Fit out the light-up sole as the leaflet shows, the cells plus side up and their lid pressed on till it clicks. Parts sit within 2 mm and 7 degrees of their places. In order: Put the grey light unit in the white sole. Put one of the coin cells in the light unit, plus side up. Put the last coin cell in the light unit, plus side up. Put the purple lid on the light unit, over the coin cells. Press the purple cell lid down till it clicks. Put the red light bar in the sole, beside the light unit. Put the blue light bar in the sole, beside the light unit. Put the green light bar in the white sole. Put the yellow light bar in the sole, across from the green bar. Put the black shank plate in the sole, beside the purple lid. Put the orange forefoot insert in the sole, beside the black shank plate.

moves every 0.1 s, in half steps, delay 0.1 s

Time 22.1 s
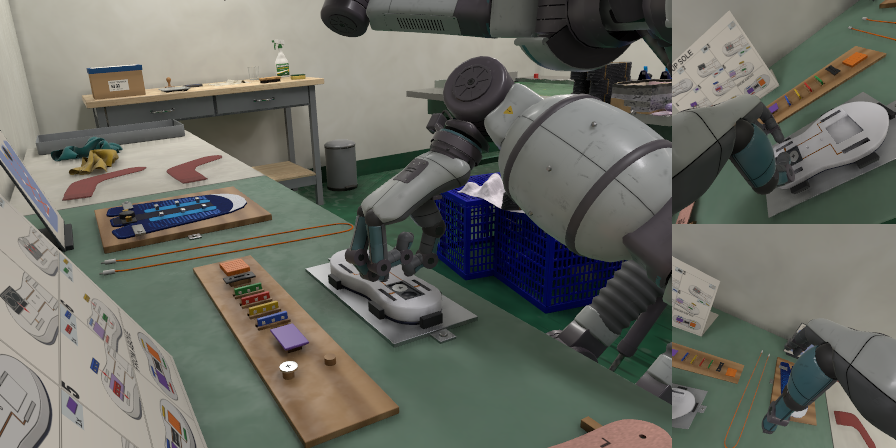C518 R476475489500600499403499476119t521486652i530630654m506630655e510479595 L515573417498600499590503543010t525463634i526421636m509446589e602560340

L435490422
L432494419t500500499
L431498421e507472479
L431500421e502474482
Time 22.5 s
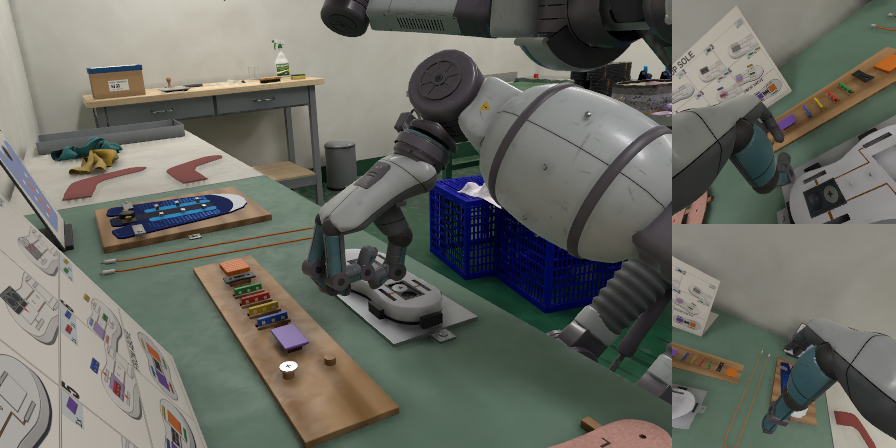C518 R476475489500600499403499476119t521486652i530630654m506630655e510480595 L501571402498600499590502543010t525464634i526420636m509446593e603554335

L433504423e501480488
L437510429e500488492
L450514442
L467518459
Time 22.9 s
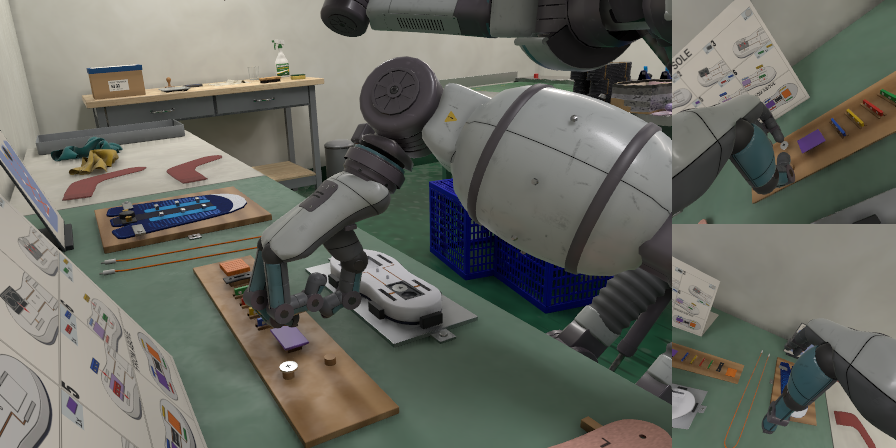C518 R476475489500600499403499476119t521486652i530630654m506630655e510479595 L489571387499600499590502543010t524463633i526420636m509446593e603549333

L483518479
L495516495
L500510500
hold
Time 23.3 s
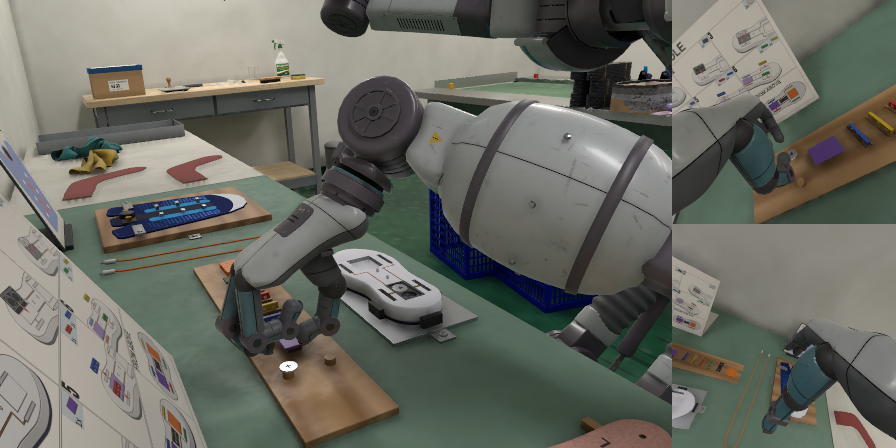C518 R476475489500600499403499476119t521486652i530630654m506630655e510480595 L482575380498600499590502543010t524463633i526420636m509446593e603550333

hold
hold
L500514502
L500526502502500500500
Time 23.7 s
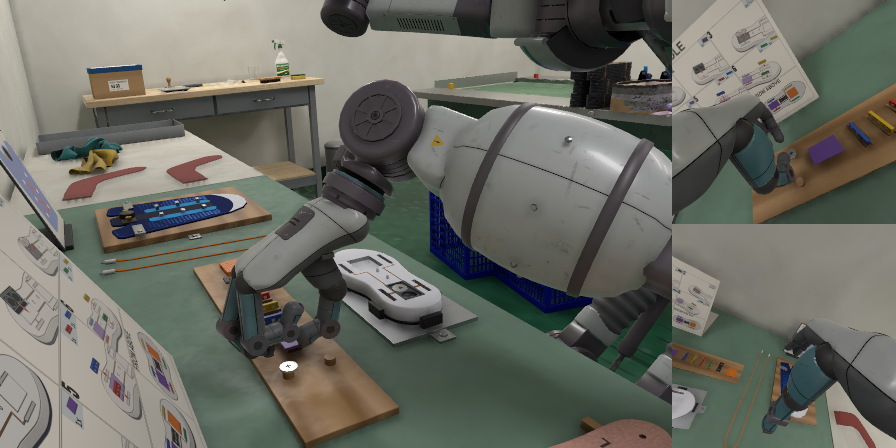C518 R476475489500600499403500476119t521486652i530630654m506630655e510480595 L482575380498600499590503543010t524463633i526420636m509446593e603550332

L500528502
L500520500
L500514500
L500508500
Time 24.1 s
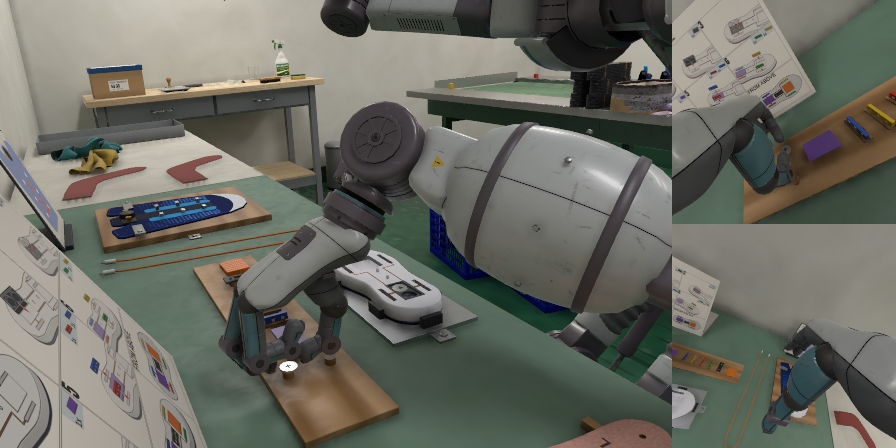C518 R476475489500600499403500476119t521486652i530630654m506630655e510480595 L482580380498600500590502543010t524463633i526420636m509446593e605552333

hold
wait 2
Lt500497500i501504499
Lt500496500i501505499
Li501505500
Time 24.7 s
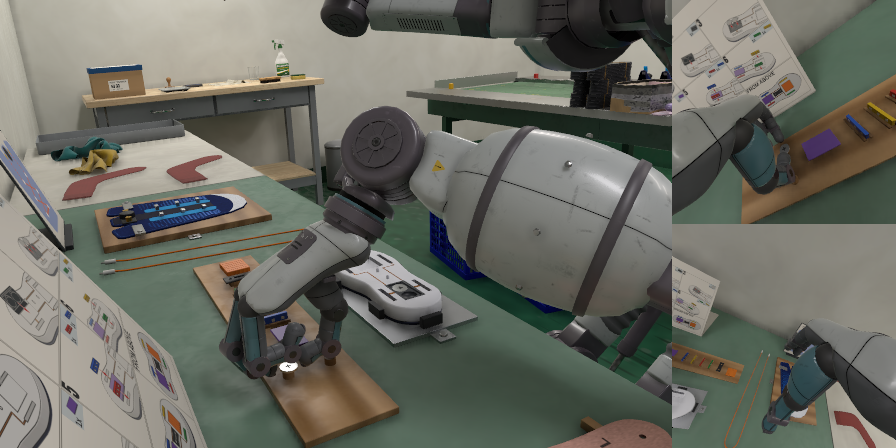C518 R476475489500600499403500476119t521486652i530630654m506630655e510480595 L482581380497600500590502543010t524463633i526420636m509446593e605552333

Lt500497500i500504500
Li500504500
Lt500497500i500502500
Lt500500499i500502499
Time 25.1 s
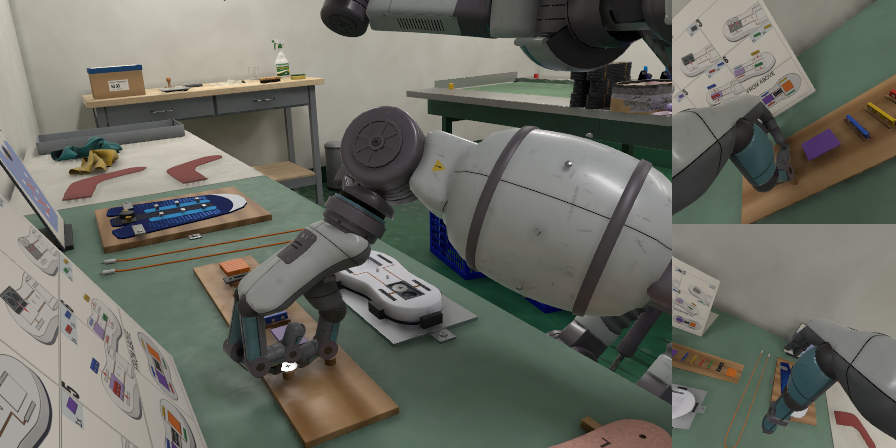C518 R476475489500600499403500476119t521486652i530630654m506630655e510480595 L482581380497600500590502543003t525459633i527426635m509446593e605552333

Lt500498498i501503498m500500496
L500496500
L500484500t500496499i500504499m500500496
L505472505i500504499m500500496
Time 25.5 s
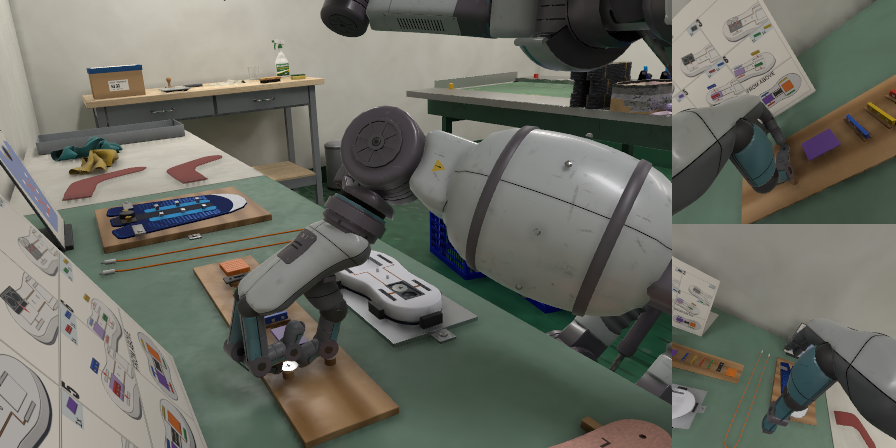C518 R476475489500600499403500476119t521486652i530630654m506630655e510480595 L482581380497600500590502543004t524460633i527427635m509446590e605552333

L515466514m500500496
L532468531m500500496e500488494
L552474548m500500496
L567480562
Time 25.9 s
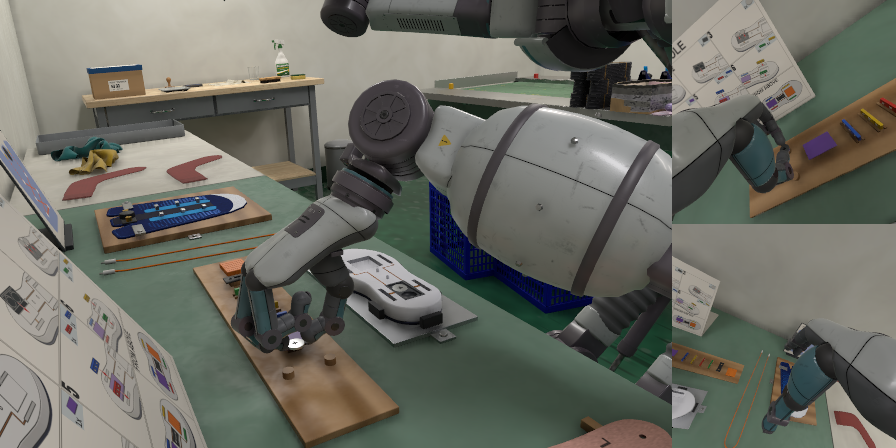C518 R476475489500600499403500476119t521486652i530630654m506630655e510480595 L484576382497600500590503543003t524460633i527427636m509445585e605550332

L576486568i501504498m500499497
L575492570
L575498570499500498500e502514507
L575502570e500516510
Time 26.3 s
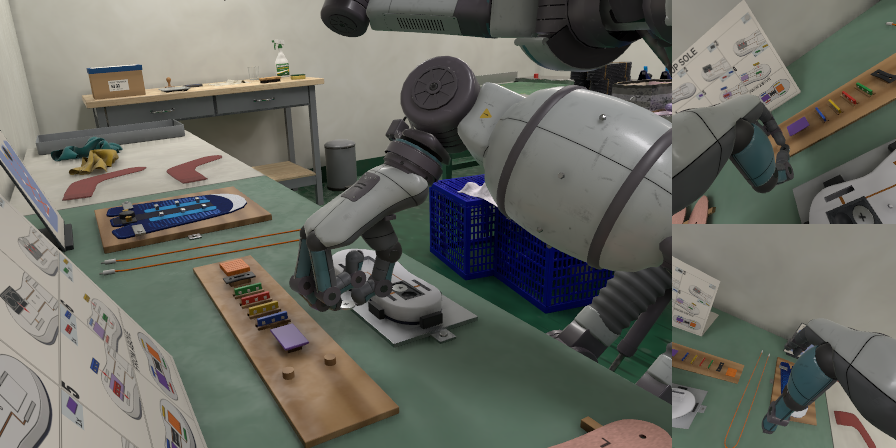C518 R476475489500600499403500476119t521486652i530630654m506630655e510480595 L501571397497600499590503543004t524460633i527427636m509445581e607552333

L573506570e499522514
L564512559
L547516545
L528518528
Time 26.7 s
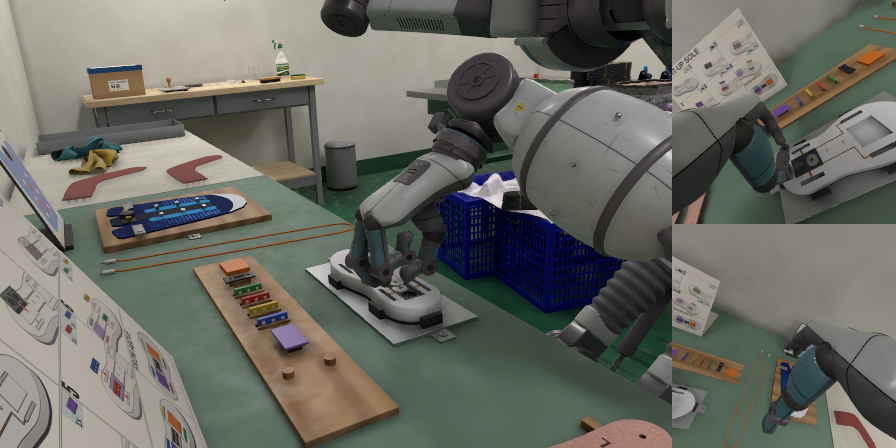C518 R476475489500600499403500476119t521486652i530630654m506630655e510479595 L514572410497600499590504543004t524460633i527427636m509444581e608556335

L512520511
L503514503
L500506500
hold
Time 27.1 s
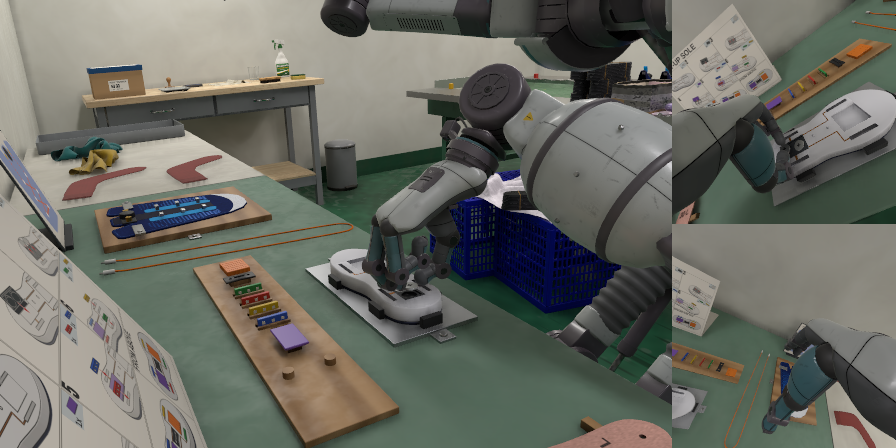C518 R476475489500600499403500476119t521486652i530630654m506630655e510479595 L520576414497600499590503543004t524460633i527427636m509444581e609559337

hold
L498504500500500502500
L498508500
L500508500
L500506500
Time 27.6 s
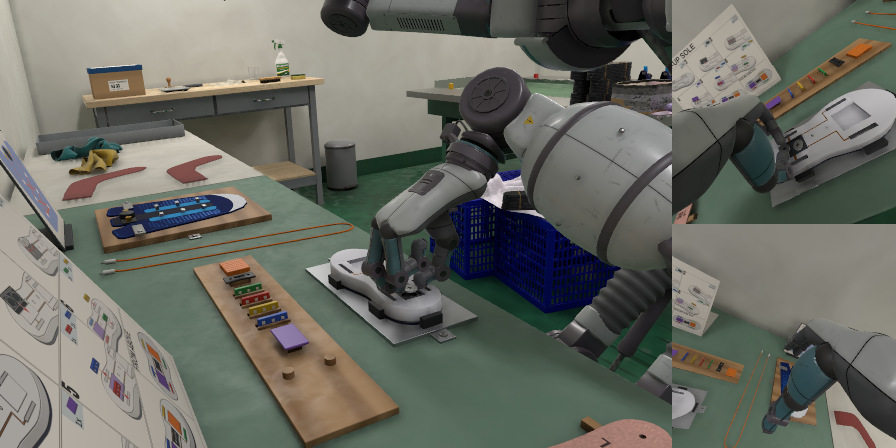C518 R476475489500600499403499476119t521486652i530630654m506630655e510479595 L519577414497600499590503543004t524460633i527427636m509444581e609559337

hold
L500502500
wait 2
Lt500498499i500502499
Lt500499500i500501500
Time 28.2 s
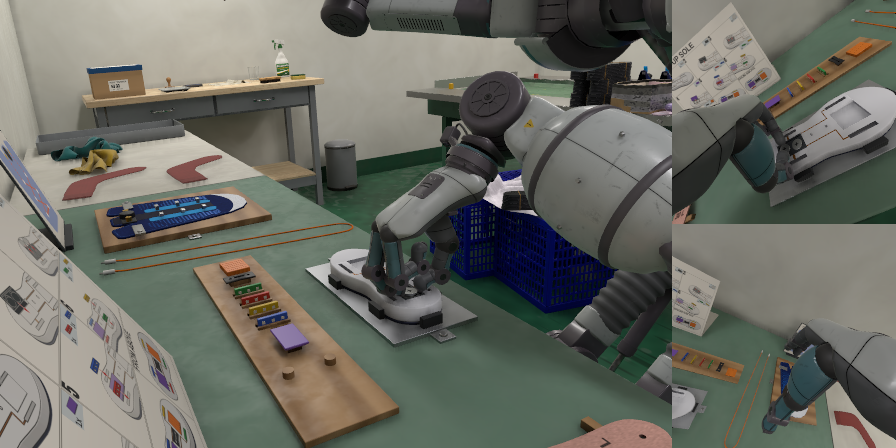C518 R476475489500600499403500476119t521486652i530630654m506630655e510479595 L519578414497600499590503543004t524460633i527427636m509444581e610560337

Lt500501500i500499500
hold
L506494501502500499500t500502500i500498500
L513490505503500495500t500504500i499495500m500501505
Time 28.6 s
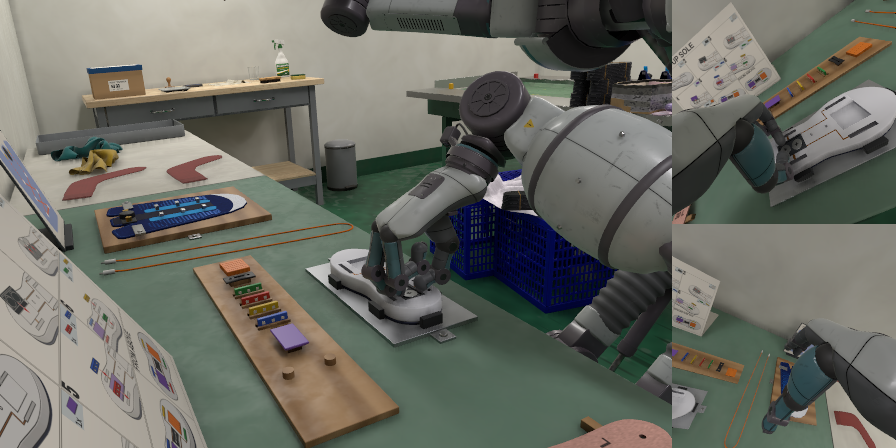C518 R476475489500600499403500476119t521486652i530630654m506630655e510479595 L519578414497600499590503543004t524460633i527427636m509444581e610560337

L521492507504500491500t500507500i499492500m500501508
L526496511505500487500t500509501i499490499m500501509
L522500510505500489500t500505500m500500507
L513506507504500493500
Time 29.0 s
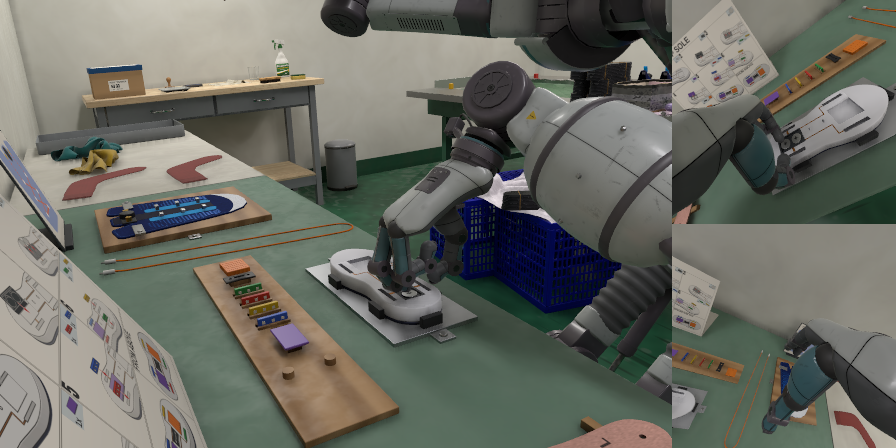C518 R476475489500600499403500476119t521486652i530630654m506630655e510479595 L524576416503600502590497543015t524467634i526418636m509446588e609560337

L506512501m500500502
L502518500e507498496
L500524500m500500501
L500530500
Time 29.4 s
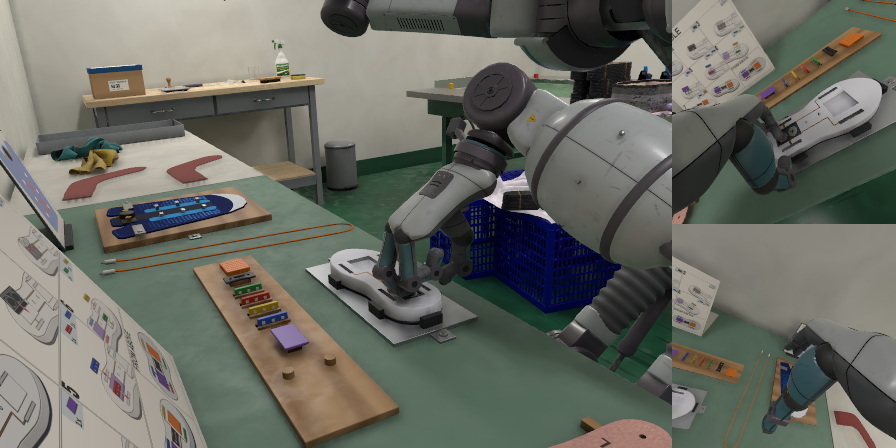C518 R476475489500600499403500476119t521486652i530630654m506630655e510479595 L526578417506600504590493543018t524469633i526415634m509446592e610560337

L502532500i499499502
Li499498504
L504512501
L501492502i499498505
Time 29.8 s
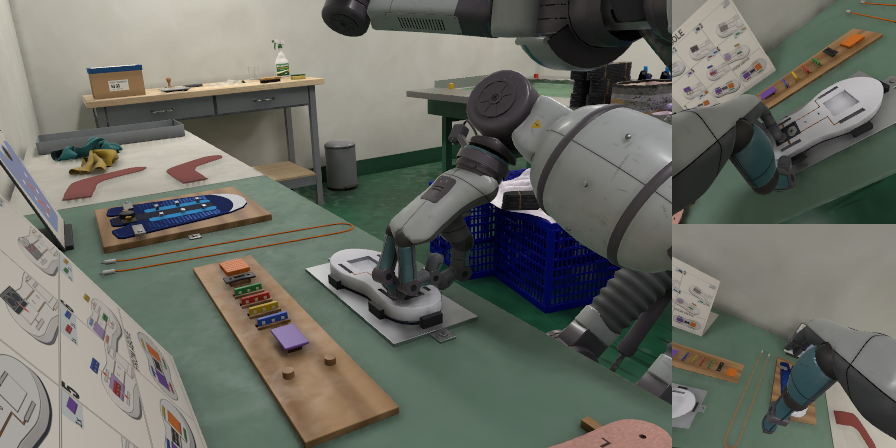C518 R477475490500600499403499476119t521486652i530630654m506630655e510479595 L525579417503600503590496543018t524469633i526416632m509446593e612560337

L495482511i499498505
L491482520
L489490526i500500499
L489502526i500501498
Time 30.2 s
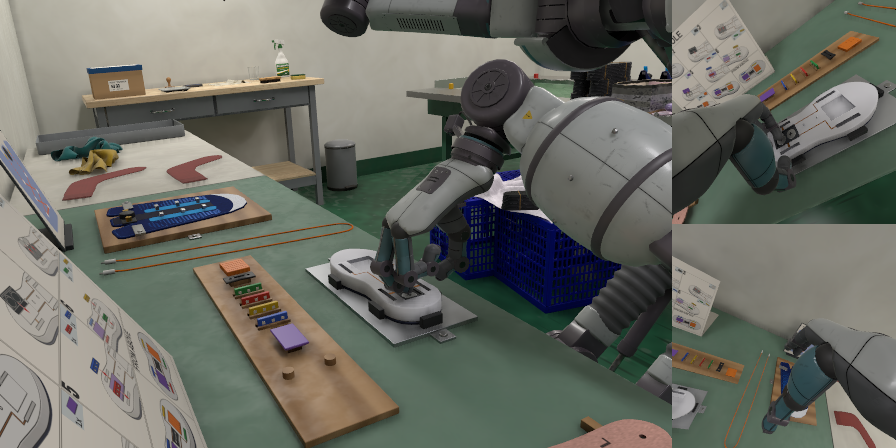C518 R476475489500600499403500476119t521486652i530630654m506630655e510479595 L525576419505600504590494543019t524469633i525413638m509446593e607561339

L492512515i500501498
L497518503i500501499
L500524500e512500495
L502532500
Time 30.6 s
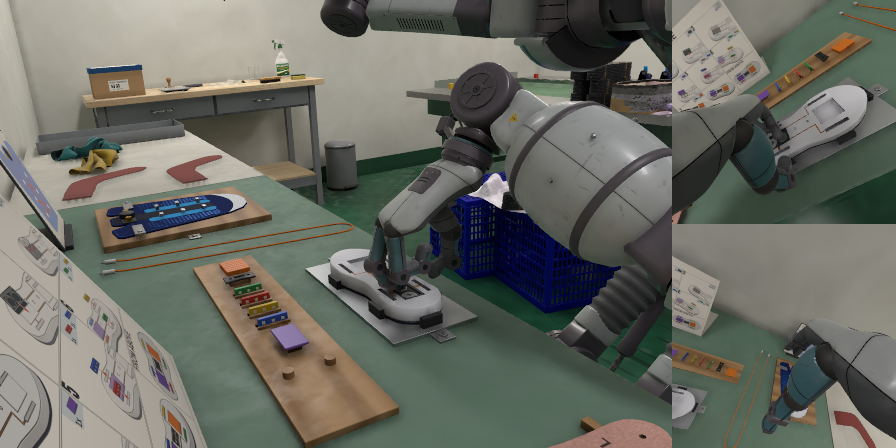C518 R476475489500600499403500476119t521486652i530630654m506630655e510479595 L523578422506600503590493543019t524469633i525415636m509446593e604564342

L502532500
L502532500i499498503
L502512500502502492500
L504490501i499497504
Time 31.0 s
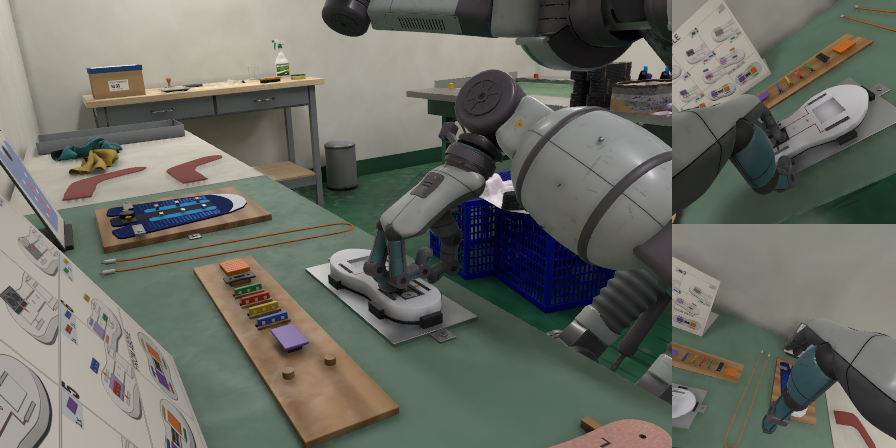C518 R477475489500600499403499476119t521486652i530630654m506630655e510479595 L523579422502600503590497544018t524469633i526417632m509446593e605563341

L503478497i499498504
L505468489
L512468476i500501499
L516476469
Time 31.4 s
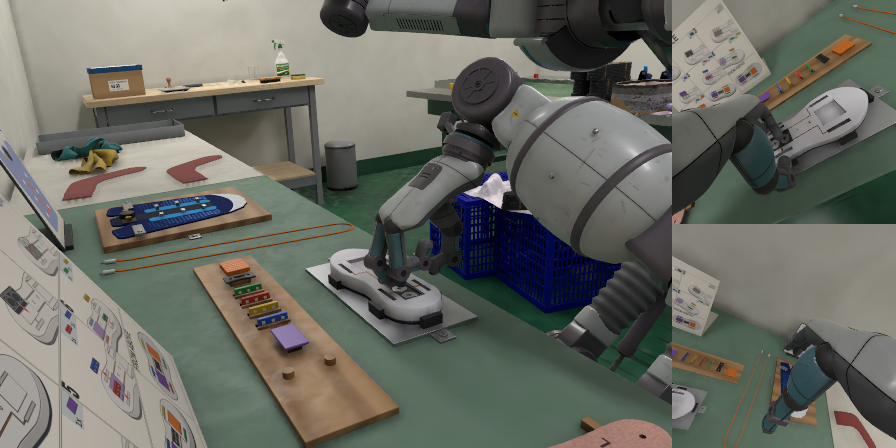C518 R476475489500600499403500476119t521486652i530630654m506630655e510480595 L523576422506600504590493543019t524469633i525414637m509446593e603562341

L512488478
L504496491
hold
hold
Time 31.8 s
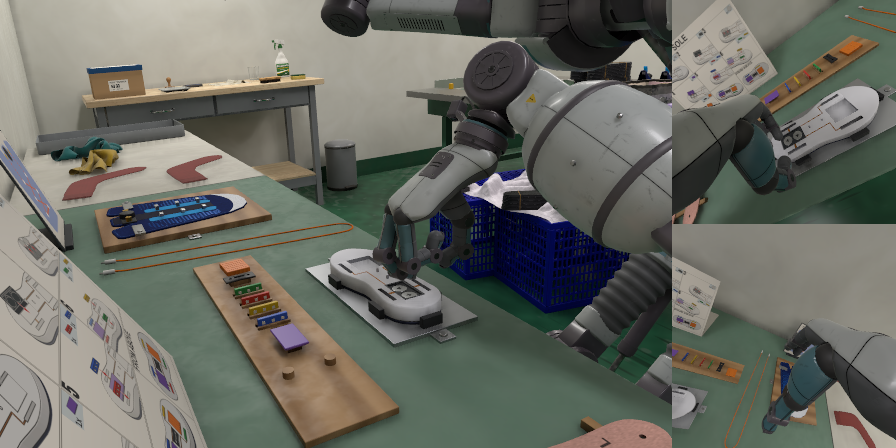C518 R476475489500600499403499476119t521486652i530630654m506630655e510479595 L526572417506600504590493543019t524469633i525415636m509446593e607559338

L491494496
L478488490500498502500e486488497
L456486479
L435488469497498503500
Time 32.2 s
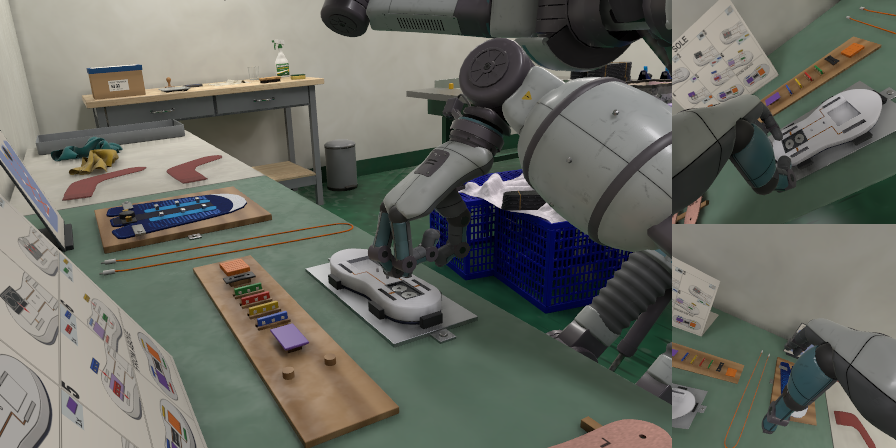C518 R476475489500600499403499476119t521486652i530630654m506630655e510479595 L524571416506600504590493543019t524469633i525415636m509446593e605558337

L419492461497498505500
L410496457497498505500
L404500454499496506500e473486501
L404504454498496508500
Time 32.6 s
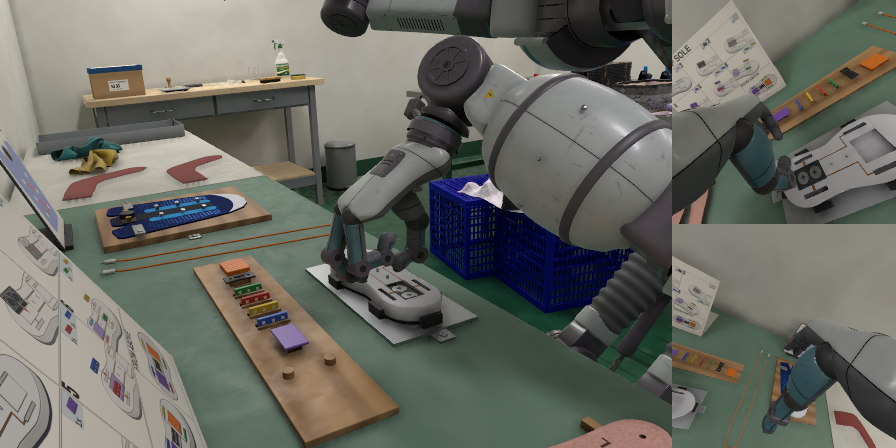C518 R476475489500600499403499476119t521486652i530630654m506630655e510479595 L507569408504600502589496544019t524469633i525415636m509446593e600556338

L406508454496498507500
L414514458496498507500
L432520467
L454524478499498506500
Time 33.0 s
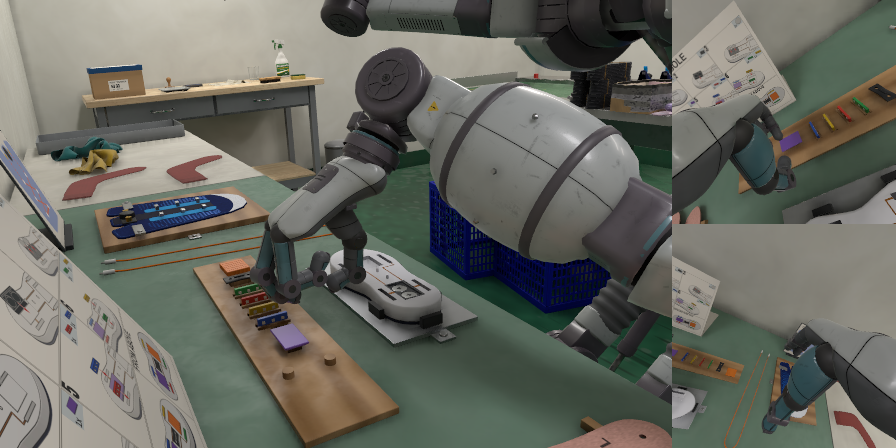C518 R476475489500600499403499476119t521486652i530630654m506630655e510479595 L487570399500600500589500546019t524469633i525415636m509446593e594554340

L476522490e500502500
L495518497
hold
L501504502
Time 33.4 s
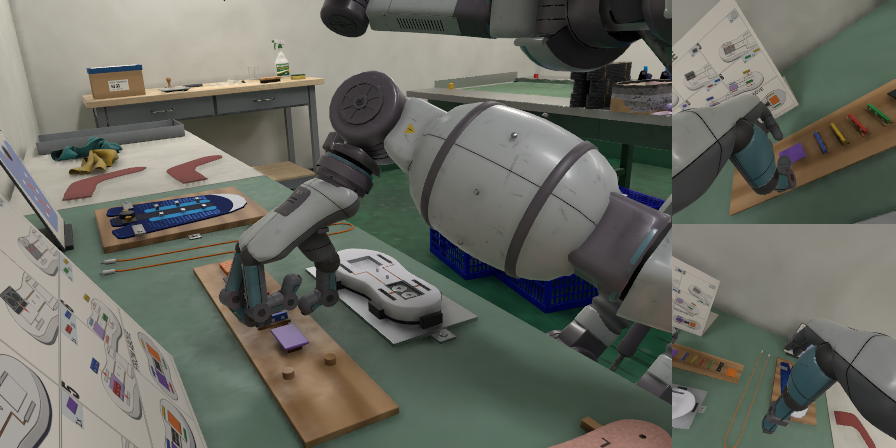C518 R476475489500600499403500476119t521486652i530630654m506630655e510480595 L481574396498600500588502547019t524469633i525415636m509446593e593555340

hold
hold
L500512498
L500524498
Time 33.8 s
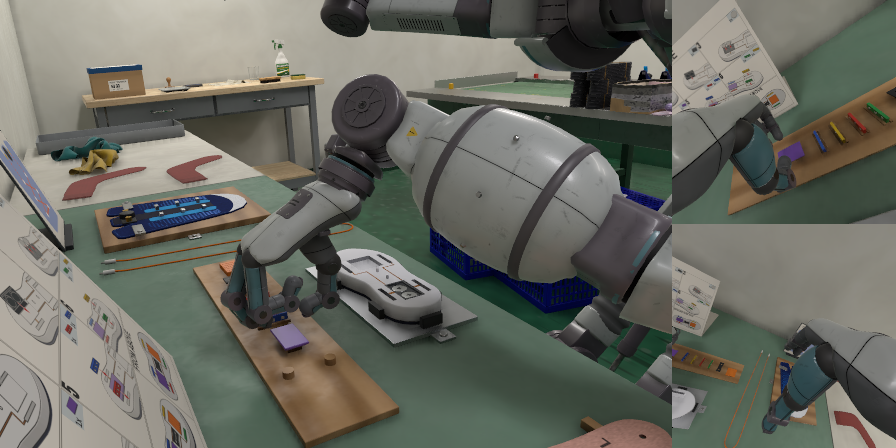C518 R476475489500600499403499476119t521486652i530630654m506630655e510480595 L481575396498600499588502547019t524469633i525415636m509446593e593555340

L500528500
L500522500
L500514500
L500508500
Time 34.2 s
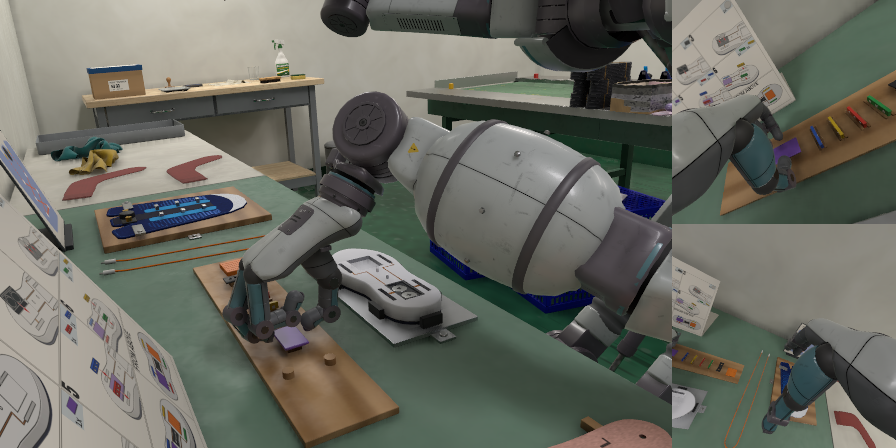C518 R476475489500600499403500476119t521486652i530630654m506630655e510480595 L481580396498600499588502547019t524469633i525415636m509446593e595557341

hold
hold
hold
Lt500497500i500504500
Lt501495500i501505500
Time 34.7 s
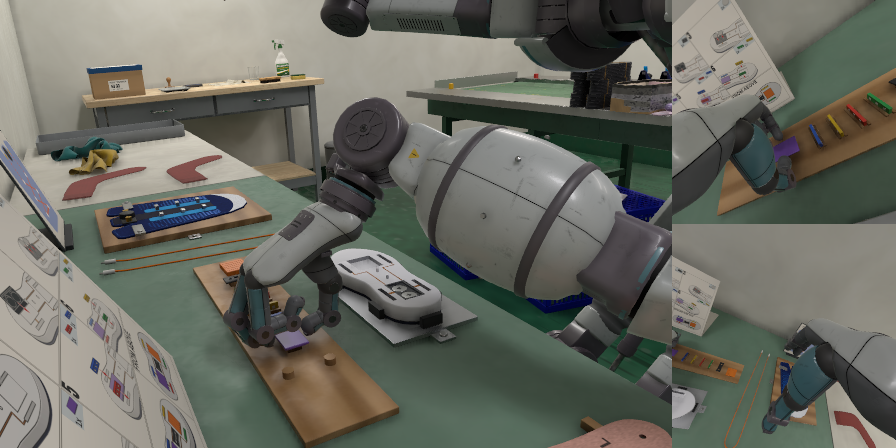C518 R476475489500600499403499476119t521486652i530630654m506630655e510480595 L481581396498600499588502547019t524469633i525415636m509446593e595557341

Lt500496500i501505500
Lt500497500i501505500
Li501505500
Lt500502499i500502499
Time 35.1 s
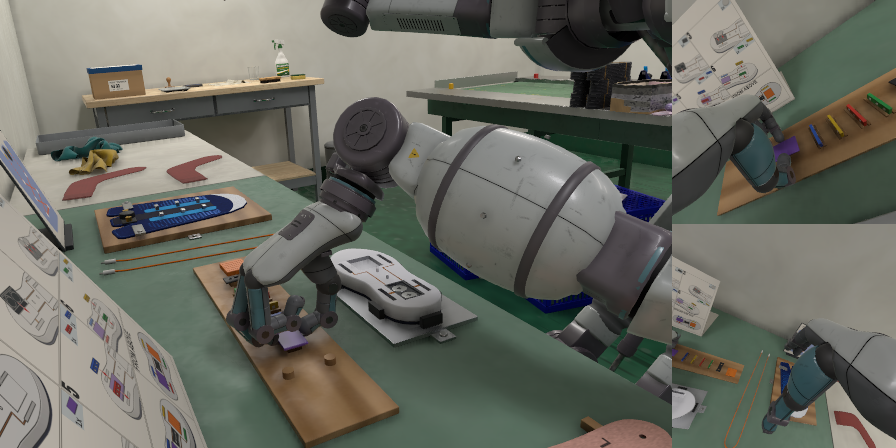C518 R476475489500600499403499476119t521486652i530630654m506630655e510480595 L481581396498600499588502547012t524465634i526420636m509446593e595557341

Lt500499498i500503498m500500498
Lt501496498i501504497m500501496
L500494500i501504498
L500482500t501494498i501506498m500500496
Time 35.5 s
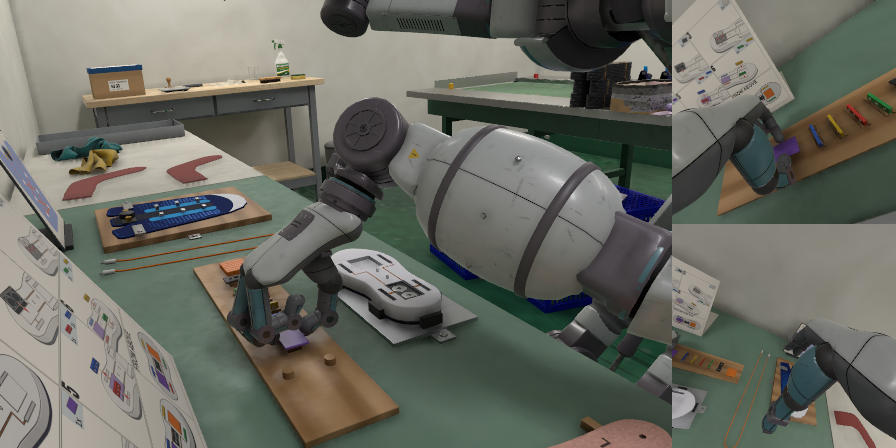C518 R476475489500600499403500476119t521486652i530630654m506630655e510480595 L481581396498600499588502547012t525466633i526421635m509446590e595557341

L507472504t500494498m500500496
L520466511m500500496
L539468524m500500496
L566472539e515496491
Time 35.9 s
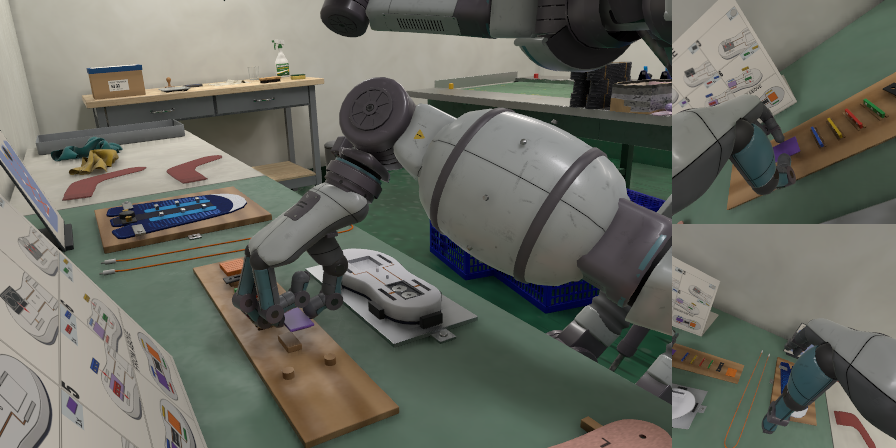C518 R476475489500600499403500476119t521486652i530630654m506630655e510480595 L484575397498600500588502547012t524466634i526421636m509446585e595556340

L584480550500500500500m500500496e523502491
L594486552e526508496
L596498555500500500500m500499497e525516500
L594504554e524518502
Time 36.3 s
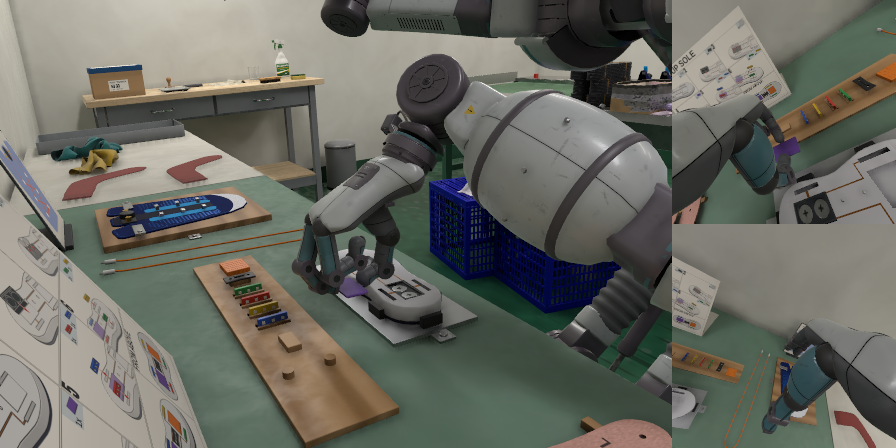C518 R476475489500600499403500476119t521486652i530630654m506630655e510479595 L502571408496600500588504547012t524466634i526421636m509446581e599557339

L581510547e519520505
L559514535502500499500m500499499e517516504
L536520521
L515520508500500498500
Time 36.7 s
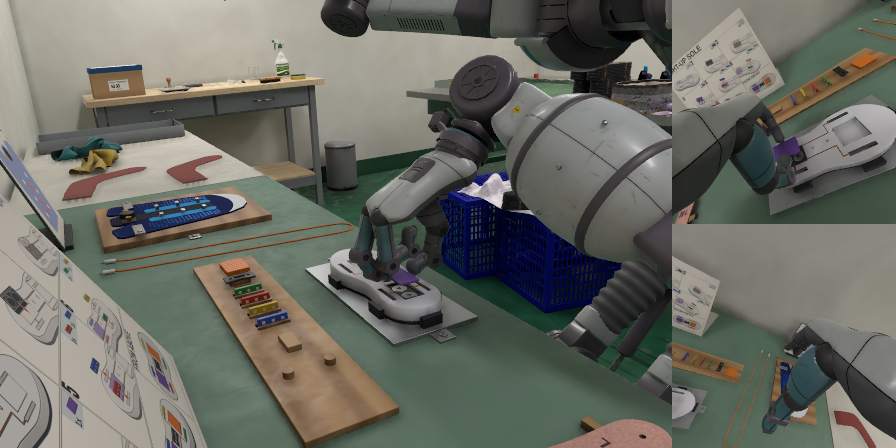C518 R476475489500600499403500476119t521486652i530630654m506630655e510480595 L516573416495600500588504547012t524466634i526421636m509445580e604560339

L503516503
L500508500
hold
hold
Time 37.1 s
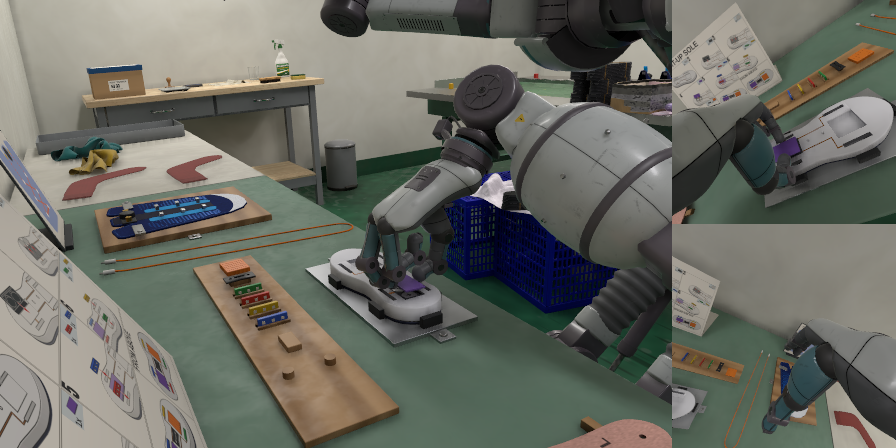C518 R476475489500600499403500476119t521486652i530630654m506630655e510480595 L518576417496600500588503547013t524466634i526421636m509444579e606562340

hold
L498504500500498500500
L498508500500494500500
L500508500
L500506500
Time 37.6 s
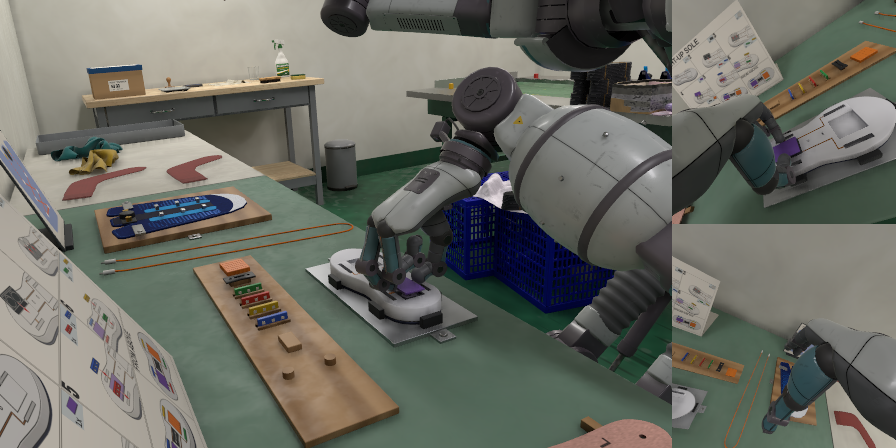C518 R476475489500600499403500476119t521486652i530630654m506630655e510480595 L518577417496600500587503549013t524466634i526421636m509444579e606562340

L500504500
L500504500
hold
L500502500
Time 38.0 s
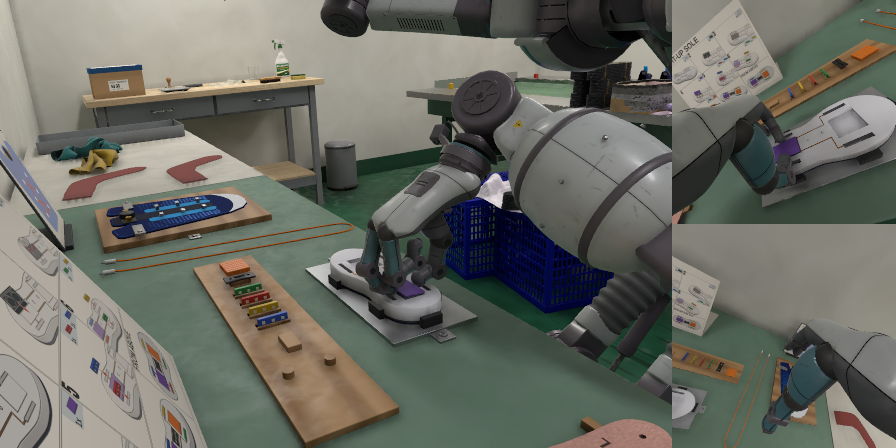C518 R476475489500600499403499476119t521486652i530630654m506630655e510480595 L518578417496600500587503550013t524466634i526421636m509444579e606563341

hold
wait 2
Lt500497499i500503499
Lt499500500i500501500
Lt500501500i500499500
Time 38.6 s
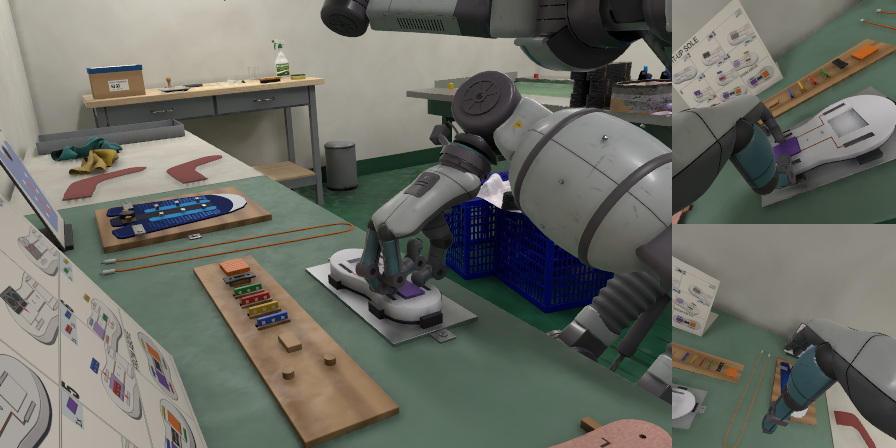C518 R476475489500600499403499476119t521486652i530630654m506630655e510480595 L518578417496600500587503550013t524465634i526421636m509444579e606563341

L500498500
L500492500t500502500i500498500
L500486500t500502500i499496500m500501504
L500488500t500501500m500501508
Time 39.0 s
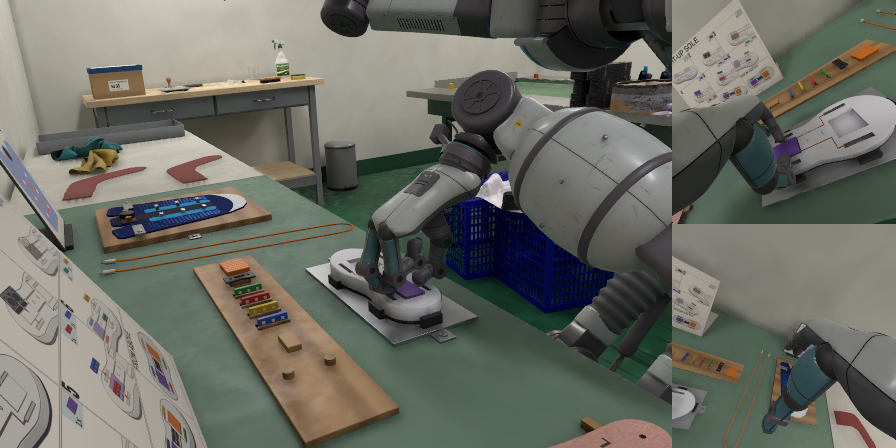C518 R476475489500600499403500476119t521486652i530630654m506630655e510480595 L518577417496600500587503550014t524467634i526420636m509444579e606563341

Lt500499500m500502509
Li500500499m500500508
Lm500500506
Lt500498500i500503500m500499504
